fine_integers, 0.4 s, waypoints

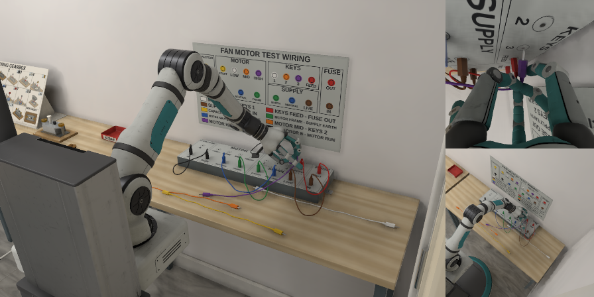R 742 -177 98, 35 -73 -59, 62 -29 73, 0, tips 0 -6 133, 28 -10 147, 4 4 134, -6 4 134, -111 -36 130. Base. Camera -489 -626 814, 75 47 -46, 50 -86 -5
74172,-17696,9790,19774,9553,-38,0,0,-594,13251,2830,-961,14712,446,403,13371,-641,410,13354,-11098,-3580,12971,0,0,0

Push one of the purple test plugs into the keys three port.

74105,-17669,9242,19783,9544,-35,580,0,1048,11579,2863,-967,14722,-709,-882,11772,691,-965,11763,-11172,-3600,12898,0,0,-1
